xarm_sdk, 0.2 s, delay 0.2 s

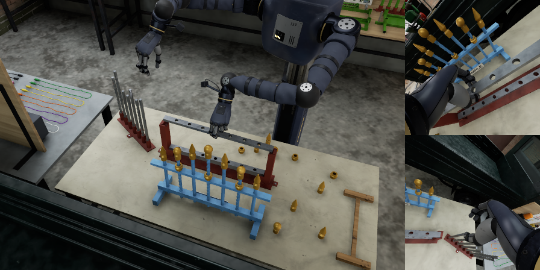R 661 -261 492, 0 0 -100, 100 0 0, 40, tips 15 20 125, 24 74 126, 6 74 125, -10 40 66, -21 39 59. L 558 -11 232, 0 0 -100, -93 -36 0, 20, tips 15 -29 124, 24 -65 125, 7 -65 126, -10 -42 56, -22 -42 51. Base. Camera 1343 652 1252, -51 -48 -71, -68 73 -1
right.set_servo_cartesian([661.2, -260.7, 491.7, -180.0, 0.0, 90.0])
right.set_gripper_position(352)
right.move_thumb(15.1, 19.7, 124.5)
right.move_index(23.6, 74.4, 125.5)
right.move_middle(6.0, 74.5, 125.4)
right.move_ring(-10.1, 39.8, 65.7)
right.move_little(-21.0, 38.9, 59.3)
left.set_servo_cartesian([558.4, -10.8, 231.7, 179.8, 0.1, -68.8])
left.set_gripper_position(178)
left.move_thumb(15.4, -29.5, 124.1)
left.move_index(23.7, -64.6, 125.1)
left.move_middle(7.4, -64.6, 125.8)
left.move_ring(-10.3, -42.0, 56.2)
left.move_little(-22.0, -42.3, 51.0)
base.move(0.0, 0.0, 0.0)

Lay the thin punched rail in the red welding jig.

right.set_servo_cartesian([660.8, -261.0, 492.1, -180.0, 0.0, 90.0])
right.set_gripper_position(356)
right.move_thumb(15.3, 19.3, 124.6)
right.move_index(23.6, 74.1, 125.6)
right.move_middle(5.9, 74.7, 125.4)
right.move_ring(-10.2, 39.9, 66.1)
right.move_little(-20.6, 38.9, 59.2)
left.set_servo_cartesian([560.5, -11.0, 216.8, 180.7, 0.5, -69.3])
left.set_gripper_position(47)
left.move_thumb(18.1, -57.0, 113.3)
left.move_index(21.8, -50.9, 121.3)
left.move_middle(5.4, -50.2, 119.6)
left.move_ring(-10.5, -42.2, 56.1)
left.move_little(-21.6, -42.3, 50.8)
